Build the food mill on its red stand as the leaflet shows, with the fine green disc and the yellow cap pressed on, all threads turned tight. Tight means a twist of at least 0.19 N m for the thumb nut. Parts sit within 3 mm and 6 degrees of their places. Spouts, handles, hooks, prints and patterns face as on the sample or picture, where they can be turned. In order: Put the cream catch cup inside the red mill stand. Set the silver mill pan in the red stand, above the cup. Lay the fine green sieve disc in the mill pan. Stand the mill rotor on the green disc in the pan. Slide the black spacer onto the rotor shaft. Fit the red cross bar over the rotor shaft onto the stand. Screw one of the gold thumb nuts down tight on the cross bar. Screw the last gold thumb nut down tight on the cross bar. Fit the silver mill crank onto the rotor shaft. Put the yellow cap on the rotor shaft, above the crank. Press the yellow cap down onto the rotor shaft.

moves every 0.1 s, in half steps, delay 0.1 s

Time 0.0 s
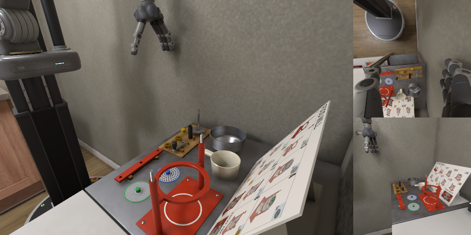C524 R469511473500600500574500567152t500408676i530590678m500590678r470590678e387396441

hold
B505500500
B517500500
B533500500
B545500499
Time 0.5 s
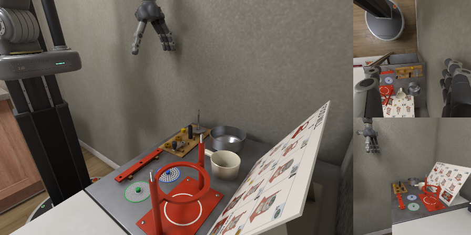C524 R473510468500600500574500567152t500408676i530590678m500590678r470590678e392396436

B550500499
B548500499
B539500500
B525500500
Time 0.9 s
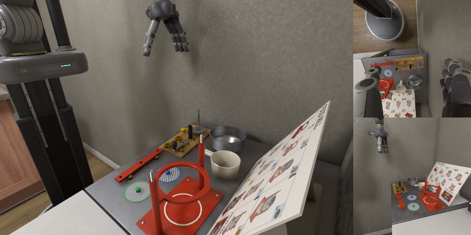C524 R488511451500600500574500567152t500408676i530590678m500590678r470590678e405396421

hold
hold
hold
hold
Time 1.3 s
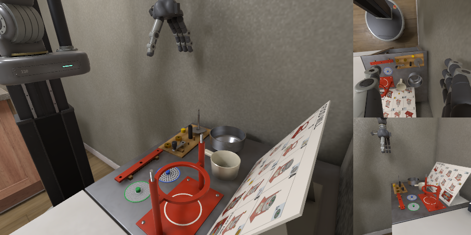C524 R489510451500600500574500567152t500408676i530590678m500590678r470590678e407396419

hold
hold
hold
R506516484499498498500t500505500i500494500m500494500r500494500
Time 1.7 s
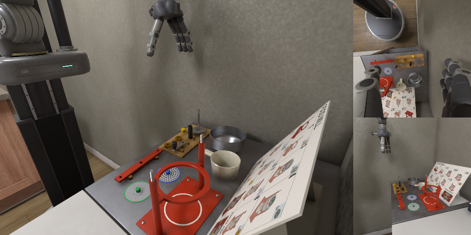C524 R489511450500600500574500567152t500408676i530590678m500590678r470590678e407396419

R516532463498496497500t500512500i500488500m500488500r500488500
R520538451498494497500i500489500m500489500r500489500
R522534450498492497500t500510499i500490499m500490499r500490499
R524530446497492495500t500508499i500490499m500490499r500490499
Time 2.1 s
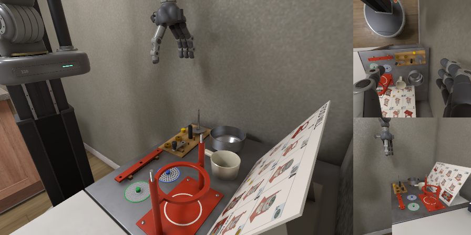C524 R493518441502600498571500570134t500420676i530577678m500577678r470577678e411398416

R525530443497492495500t500507500i500489500m500489500r500489500
R523530444498492494500t500506500i500488500m500488500r500488500
R523532444498492494500t500507500i500488500m500488500r500488500
R523532444497492495500t500508500i500488500m500488500r500488500
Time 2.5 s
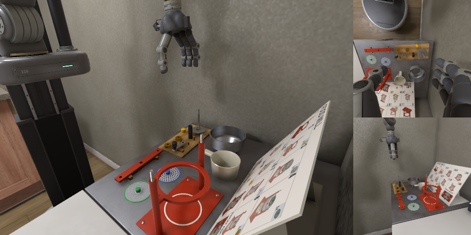C524 R498524430506600497567498574115t500426676i530565678m500565678r470565678e414401412

R526532445497494495500t500508499i500488500m500488500r500488500
R524532446497494495500t500509499i500488500m500488500r500488500
R523534447498492494500t500510500i500488500m500488500r500488500
R523536447498492494500t500510500i500488500m500488500r500488500
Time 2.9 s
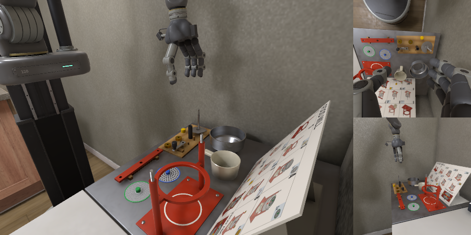C524 R504532416510599496562497578088t500437676i530549678m500549678r470549678e419405406

R523536447497494495500t500511500i500488500m500488500r500488500
R523538447497494495500t500511500i500488500m500488500r500488500
R520540451499492496500t500510500i500490500m500490500r500490500
R519542452499492496500t500512500i500495500m500495500r500495500
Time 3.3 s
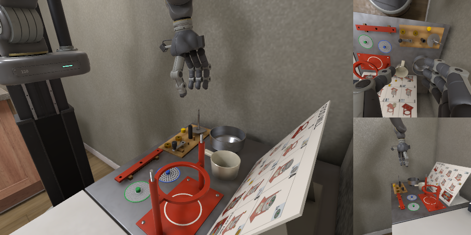C524 R509541405513599495558497581063t500449676i530535678m500535678r470535678e424411400

R521544452498494494500t500512500i500497500m500497500r500497500
R519548456498494494500t500512500i500498500m500498500r500498500
R517550457497494495500t500503500i500499500m500499500r500499500
R517552460498496497500t500506498i500495499m500495499r500495499
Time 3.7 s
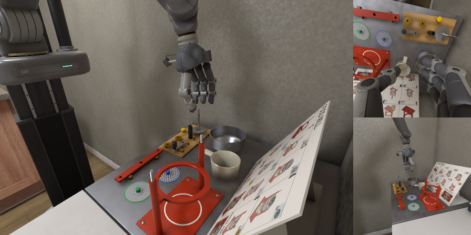C524 R514552395516599494554496584048t500460676i530532678m500532678r470532678e429418394

R516554466499496496500t500504500i500499500m500499500r500499500
R514558470499496496500t500505500
R510562475498496497500t500504501
R508562480t500509498i500496499m500496499r500496499
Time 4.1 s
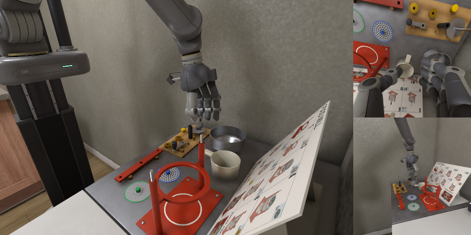C524 R517565388518598494551495586042t500465676i530530678m500530678r470530678e435427390

R506560484499498498500t500502500i500501500m500501500r500501500
R504550488501498497500
R503536493
R501518497
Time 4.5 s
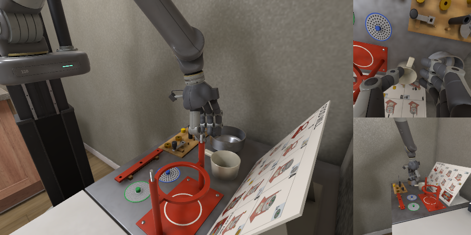C524 R518576385519598495550495586040t500467676i530531678m500531678r470531678e439434388

hold
hold
Rt500499500
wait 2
R497520502t500505500i500496500m500496500r500496500
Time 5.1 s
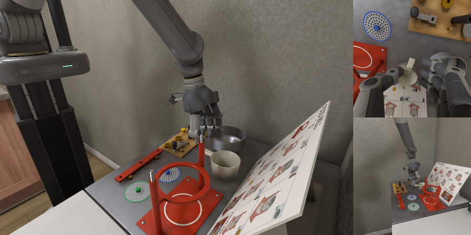C524 R518576385520598495550495586041t500466676i530531678m500531678r470531678e439435388

R495538503500498500500t500505500
R497546502i500495500m500496500r500496500
R502544499i500499500m500499500r500499500
R499538498t500511497i500494499m500494499r500494499
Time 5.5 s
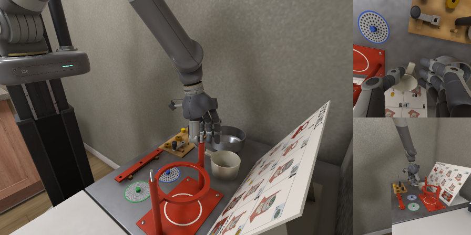C524 R518585386520598495549495587033t500471676i530527678m500527678r470527678e443441388

R499526498t500504499i500498500m500498500r500498500
R500512500499500498500t500511497i500494499m500494499r500494499
Rt500496502i500501501m500501501r500501501
R498500501
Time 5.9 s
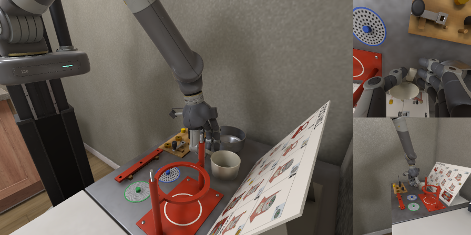C524 R518589385520598494549495587021t500478674i530523677m500523677r470523677e444443389

Ri500503501
hold
hold
Rt500505500i500495500m500495500r500495500
R500500500
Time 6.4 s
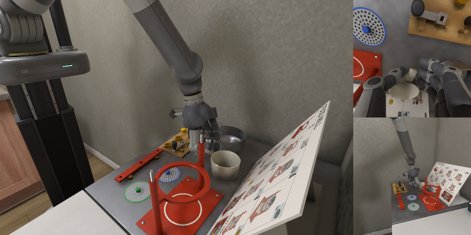C524 R518589385520598494549495587029t500473676i530525678m500525678r470525678e444443389

Rt500506500i500494500m500494500r500494500
Rt500506500i500494500m500494500r500494500
Rt500501500i500494500m500498500r500494500
Ri500494500m500499500r500494500
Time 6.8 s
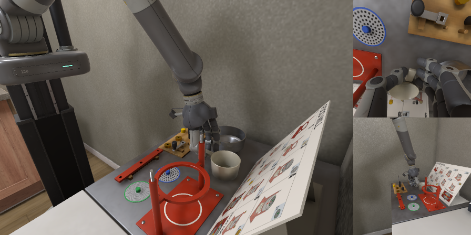C524 R518589385520598494549495587018t500478676i530518678m500520679r470518678e444443389

Ri500494500r500494500
Ri500494500m500499499r500494500
Ri500494499r500494499
Rt500502499i500497499m500498499r500499499
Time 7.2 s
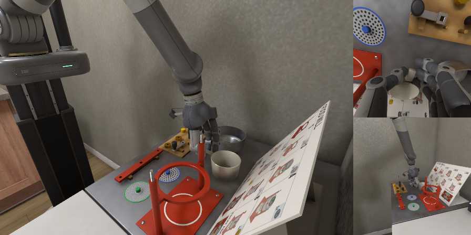C524 R518589385520598494549495587019t500477676i530511678m500520679r470512679e444443389

Rt500512496i500496498m500492498r500495498
Rt500523490i500491495m500487495r500490495
Rt500530486i500487494m500483494r500485493
Ri500490495m500482493r500484493
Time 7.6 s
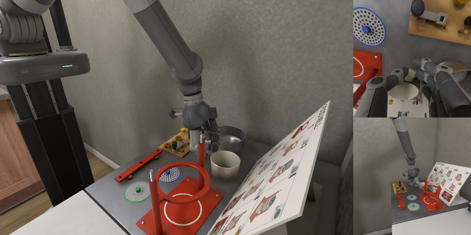C524 R518590386520598494549495587016t500481675i530504675m500520678r470511678e444443389

Rt500526487m500480493
Ri500498499m500479492
hold
hold
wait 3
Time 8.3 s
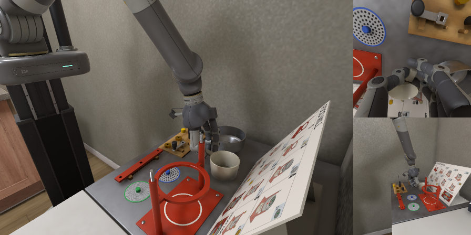C524 R518589386520598494549495587015t500482675i530496671m500521679r470511678e444443389

hold
R500490500
R498472501
R485456503
R462446508500498500500
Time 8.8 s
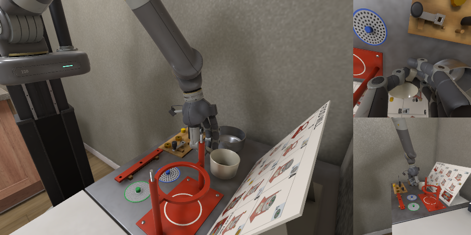C524 R516584386520598494549495587015t500482675i530496671m500521679r470512678e442438389

R439458513499496498500
R422484516499494498500
R411502518499494498500t500524488i500500501m500478492r500482492
R410506516499494498500
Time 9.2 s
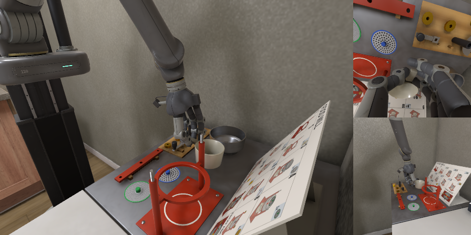C524 R500580389522597495546495589015t500482675i530496672m500521679r470512678e436427393

R410506509499494498500
R409506500501492497500
R410506487501492497500
R413506473499494498500
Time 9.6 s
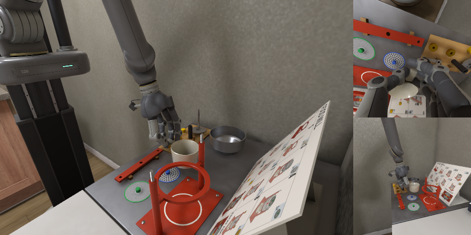C524 R480581389524597496541493591015t500482675i530497672m500521679r470512678e433420400

R420504462499494498500
R425502448500494500500
R434500443500496500500
R445500443499496498500
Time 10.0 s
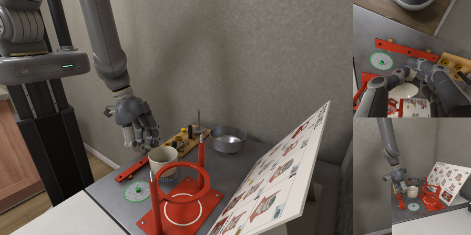C524 R464582379525597497537493593015t500482675i530497672m500521679r470512678e430418396

R459500455499496498500
R471500467
R481500479
R493500490
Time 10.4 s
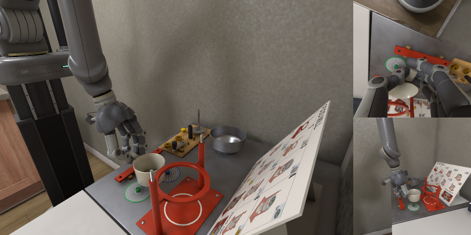C524 R457582371526597498535493593015t500482675i530497672m500521679r470511678e427418389

hold
R500498500
hold
hold
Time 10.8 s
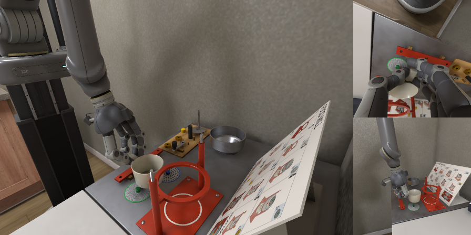C524 R457582371526597497535493593015t500482675i530497672m500521679r470511678e427419389

Rt500523489m500478491
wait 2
R518504483
R537510469499502498500
R546514458500504500500
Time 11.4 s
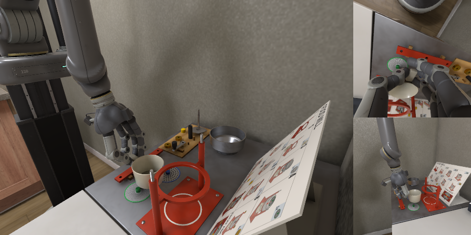C524 R459583369526597497535493593015t500482675i530497672m500521679r470511678e426420386

R550514455500504500500
R553510453
R552508456
R550504455e451540415
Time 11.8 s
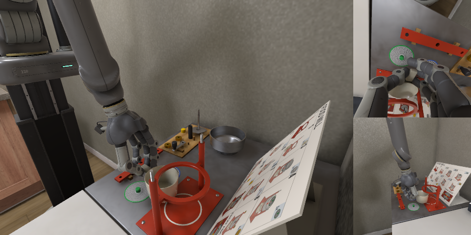C524 R471586359525597497537493592015t500482675i530497672m500521679r470511678e419428368

R546504460e464540435
R536508471e486534464
R524512482e502524484
R511508491e507512496
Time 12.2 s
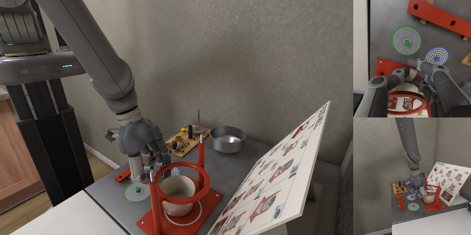C524 R480588352525597497537493592015t500482675i530497672m500521679r470511678e414436357

Re507502503
hold
hold
Rt500523490m500477491r500481491
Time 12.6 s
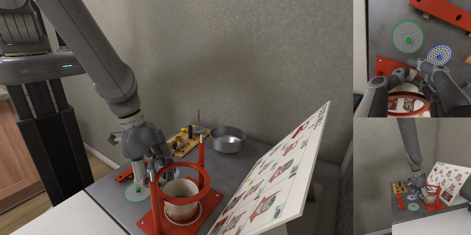C524 R480589351526597497537493592015t500482675i530497672m500521679r470511678e414436357

hold
hold
R500500500500502500500t500513495m500487496r500490496
Rt500501499m500499500r500499500
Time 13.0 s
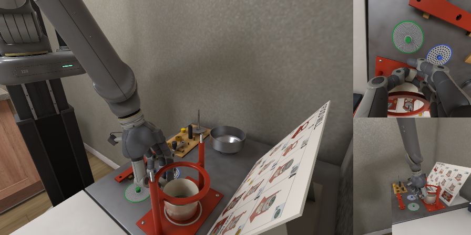C524 R480589351526597497538493592016t500482675i530497672m500521679r470511678e414436357

R500500500500500500500t500499500i500501500m500501500r500502500
Rt500498500i500503501m500503500r500503500
Ri500503500
hold
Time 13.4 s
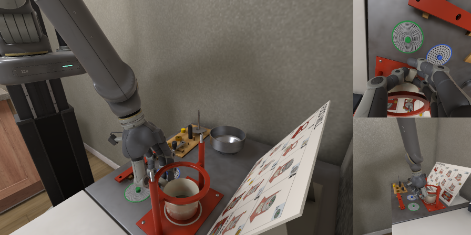C524 R480589351526597497538493592020t500479675i530498673m500524679r470514679e414436357

hold
Ri500501500
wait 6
R501500497
R502500496
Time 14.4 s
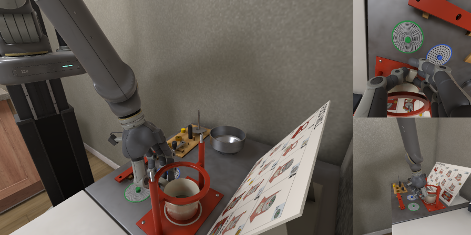C524 R480589351526597497538493592022t500479675i530500672m500524679r470515679e414436357

R502500496
Rm500498499
Rm500496500
Rm500496500
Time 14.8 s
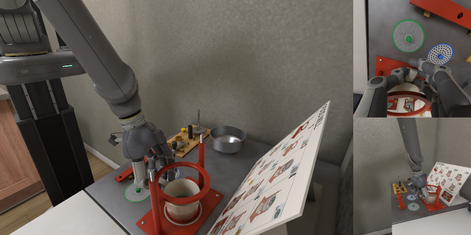C524 R481589350526597497538493592021t500479676i530500672m500523679r470515679e414436357

hold
Rt500500499m500497499
hold
Rm500497499
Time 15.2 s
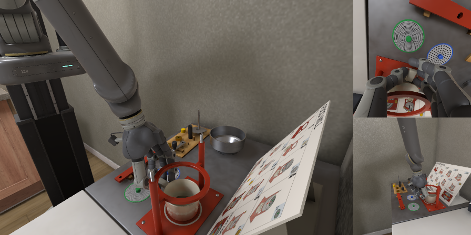C524 R481589350526597497538493592020t500478675i530500672m500521679r470515679e414436357

Rm500497500
hold
Rm500497500
R503498501500502500500t500502499
R505498504500506500500
hold
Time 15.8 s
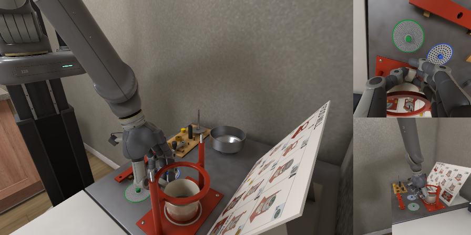C524 R481589350525597497539493592019t500478675i530500672m500520679r470515679e415436358

hold
Rm500497499
Rt500502500
hold
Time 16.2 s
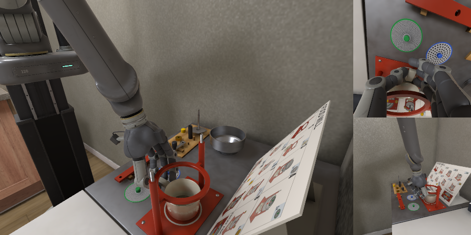C524 R481589351525597496540493591019t500478675i530500672m500520679r470515679e415436358

Rm500497498
Rt500503499
hold
R500500500
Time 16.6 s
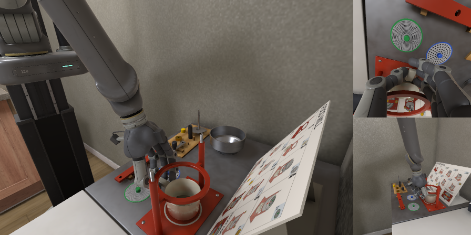C524 R481589351525597496540493591018t500478675i530500672m500520678r470515679e415436358

hold
Rm500497499
hold
R500500500500504500500
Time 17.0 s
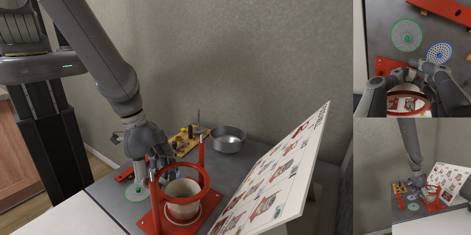C524 R481589351525597496540493591018t500479675i530500672m500520678r470515679e415436358

R500500500500506500500
R501498502500504500500
R500498500500502500500
hold
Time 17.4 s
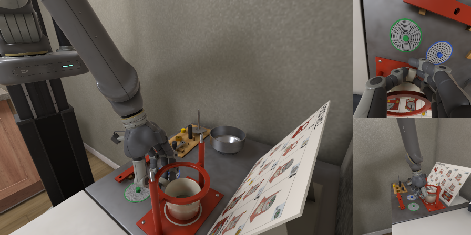C524 R482589351525597495543493590018t500479675i530500672m500520678r470515679e417435359

Rr500499499
Rm500497500
hold
hold
R498500501500506500500m500496499
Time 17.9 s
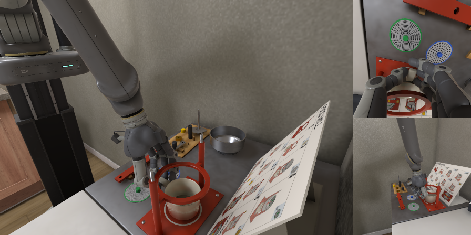C524 R482589351525597495543493590018t500479675i530500672m500520679r470515678e417435359

R497500502500510500500
hold
Rt500503500
Rr500499500
